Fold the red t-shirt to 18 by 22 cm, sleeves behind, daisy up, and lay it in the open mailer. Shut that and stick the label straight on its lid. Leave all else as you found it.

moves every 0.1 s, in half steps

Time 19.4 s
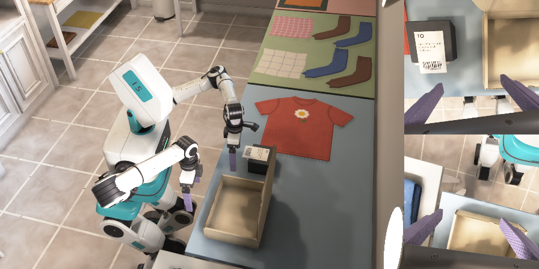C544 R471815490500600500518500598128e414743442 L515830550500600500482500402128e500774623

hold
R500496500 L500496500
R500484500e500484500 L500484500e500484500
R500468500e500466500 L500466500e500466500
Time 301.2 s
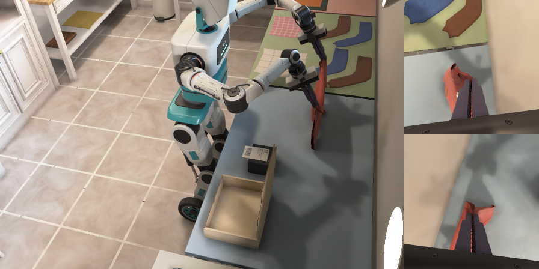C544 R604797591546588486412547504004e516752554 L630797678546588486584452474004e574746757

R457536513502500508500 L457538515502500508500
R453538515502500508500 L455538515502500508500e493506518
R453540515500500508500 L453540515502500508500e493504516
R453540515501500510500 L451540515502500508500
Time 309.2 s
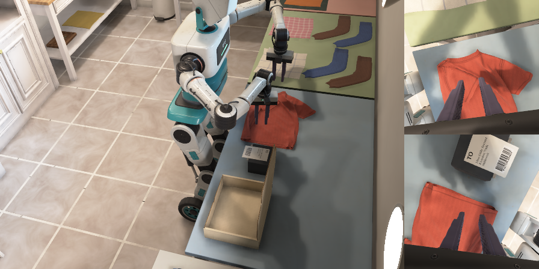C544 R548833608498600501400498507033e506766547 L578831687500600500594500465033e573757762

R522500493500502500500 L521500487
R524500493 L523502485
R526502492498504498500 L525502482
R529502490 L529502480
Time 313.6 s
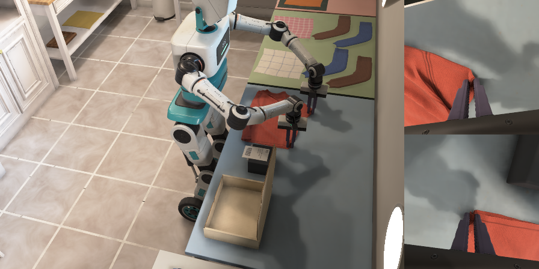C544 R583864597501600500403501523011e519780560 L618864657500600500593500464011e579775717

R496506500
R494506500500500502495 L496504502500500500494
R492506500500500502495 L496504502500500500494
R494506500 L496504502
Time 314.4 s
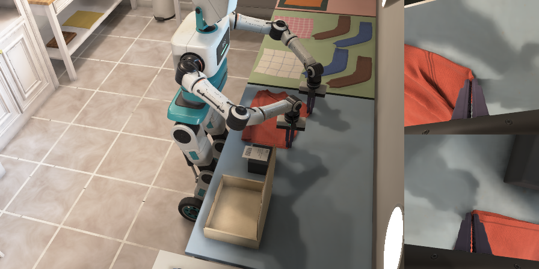C544 R581864597500600500403500523004e518780559 L617864657500600500593500464004e579775719

hold
hold
R498502498500500500500 L498496500
R496498500e500488496 L496488500
R496494500500500498500e498490494 L498482500500500498500
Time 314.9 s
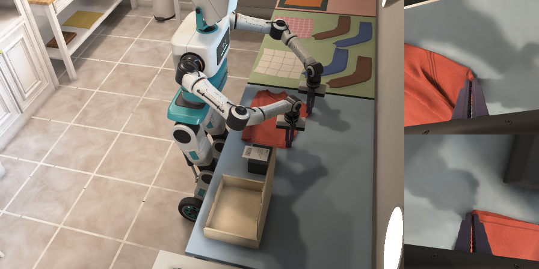C544 R581863597500600500403500523004e518779559 L616863657500600500593500464004e579774720

R498492500 L498484502
R498494500500500498500 L496484502500500498500
R498494500 L496484500
R498492500498500498500 L494482500500500498500
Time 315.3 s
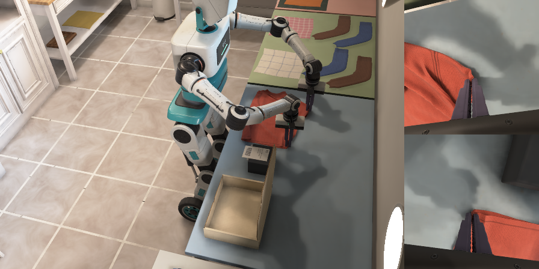C544 R580862597502600500403502522004e517778558 L616859658502600500593498464004e580772722

R498492500 L492482502498500498500
R498492500500500498500 L492482504498500498500
R498490500500500496500 L492480502
R496490502 L490478503500500498500
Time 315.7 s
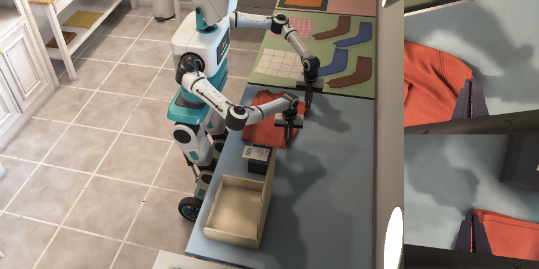C544 R580860597504600499403504522004e517777557 L614855658503600499593496464004e581770725

R494492502500500498500 L488478503500500498500
R494490502498500496500 L486478505500500496500
R494490500 L484476505
R492490502500500496500 L482476507500500498500
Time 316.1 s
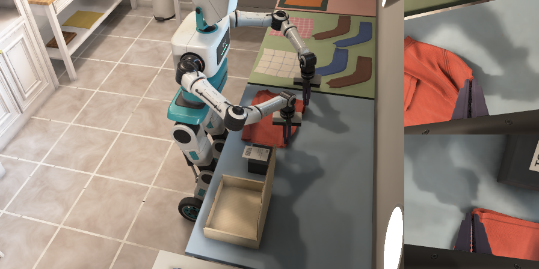C544 R579858598506600498403507522004e515776555 L611850659506600498593494464004e581766729

R492490502500500496500 L480476507498500498500
R490490503 L478476507498500496500
R490490503498500496500 L474476508500500496500
R490490503 L472478508500500496500
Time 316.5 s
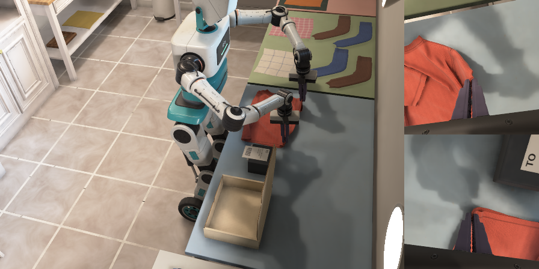C544 R577856598509600497403510522004e513775553 L606844661509600497593491464004e581763734

R488490503500500496500 L471478510500500496500
R486490505500500496500 L469480512498500496500
R486492505498500496500 L467482512498500496500
R486494505498500494500 L465484510500500496500
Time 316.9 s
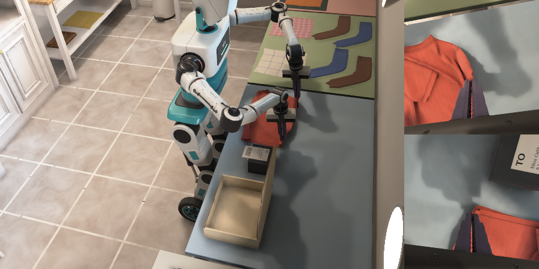C544 R574853599512599496403513522004e511775552 L599840663513599496593487464004e580761739

R484494505 L463486512500500496500
R482496505500500496500 L461490512500500496500
R484496505498500494500 L461494512498500496500
R484498505498500494500 L461496512498500496500
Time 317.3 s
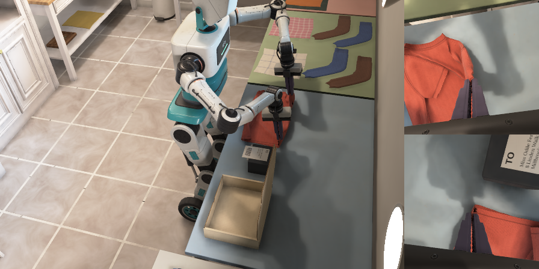C544 R570852600517598495404517522004e508774550 L591837666516599495592483465004e580759743

R484500505 L461498512500500496500e499492512
R482502505500500496500 L461502512500500496500e498494506
R484502505498500494500 L463506512500500496500e499498508
R484504505498500496500 L465510512500500496500
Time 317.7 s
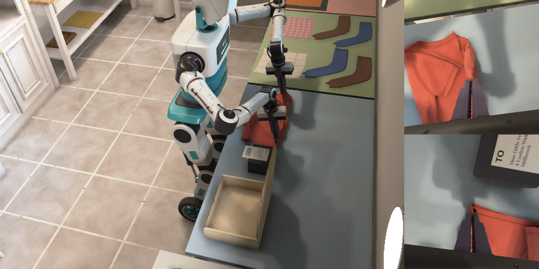C544 R567853601520598494405521522004e506775548 L582838668520598494591479465004e579758745

R486502505500500496500 L467510512498500496500
R486504503500500496500 L467514510498500496500
R486506503498500496500 L469516510500500496500
R488508503498500496500 L470518508500500496500
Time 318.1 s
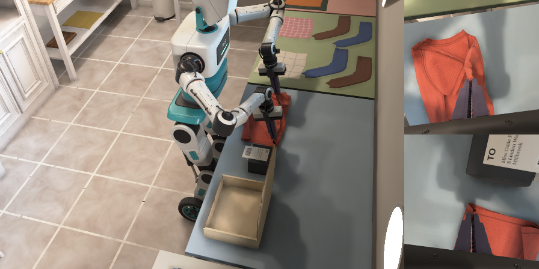C544 R564853602523597493405524522004e504776547 L576840670523597493591476465004e579760746

R490508503500500496500 L474518508498500496500
R490508505500500496500 L476520507498500496500
R492508502498500496500 L478520507500500496500
R492508502498500496500 L482520507500500496500
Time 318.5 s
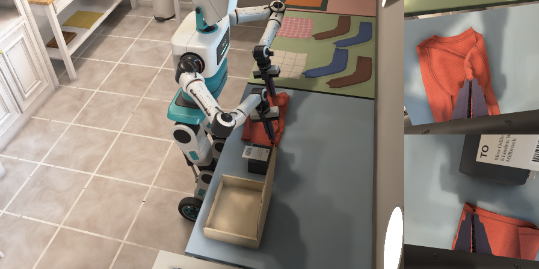C544 R562855603526596492406527521004e503777547 L570845672526596492590473465004e579763746

R492508502500500496500 L484518507
R494508502500500496500 L484518505500500498500
R496506500 L486518503498500496500
R496506500498500498500 L490518503
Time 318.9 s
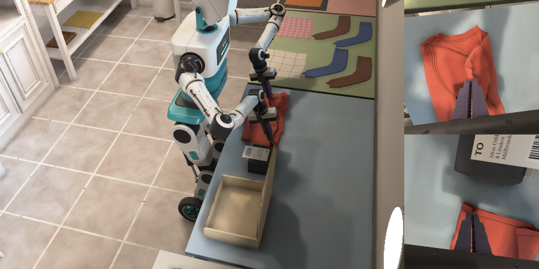C544 R560857603529595491407530521004e502778547 L566849673529595491589470466004e579767745

R496506502498500496500e500498498 L490516503500500498500
R496506502 L492516502500500498500
R498506500500500498500 L494514502500500496500
R498506500500500498500 L494514502
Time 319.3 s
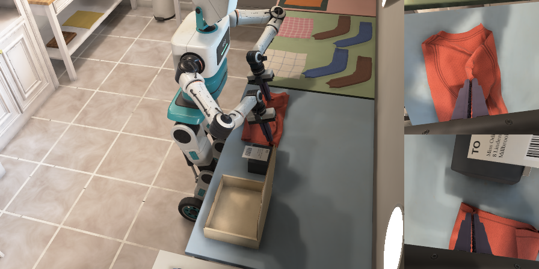C544 R560858604531595491408532521004e502778547 L565852674531595491589468466004e579770744

R498506500e492514500 L494514502
R498506500500500498500e490520501 L496512502498500498500
R498506500e490518501 L496512500e500504496
R498504500498500498500 L496512500500500498500
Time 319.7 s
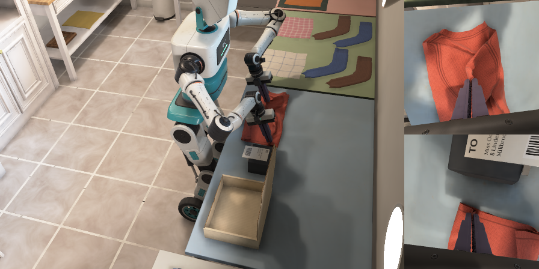C544 R559859603532594490408533521004e500782547 L564855674532594490588467466004e579771743

L498510500
R498502502500500498500 L498508502
R500502500
hold
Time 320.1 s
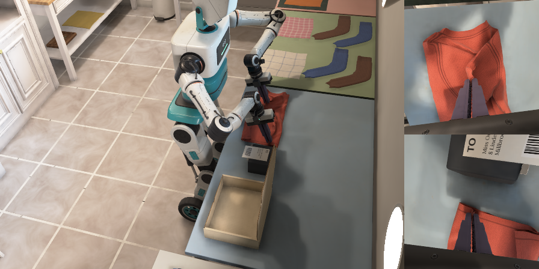C544 R559860604533594490408535521004e499782547 L563857674532594490588467466004e579772743

R500500500
hold
R498500502
R498500500500498502500 L498500500
R496500500 L496500500
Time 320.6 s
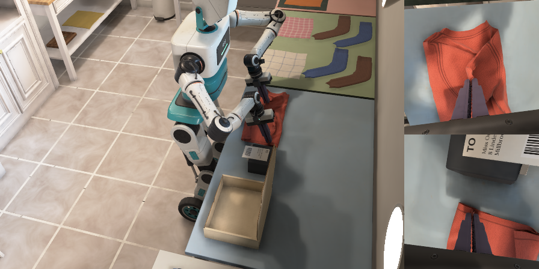C544 R559860604532594490408534520004e499782547 L563857674532594490588467466004e579772743

R494500500 L492500502
R492502502500498500500 L492500502
R490502503498496502500 L492502502500500502500
R490502503498496502500 L490502503
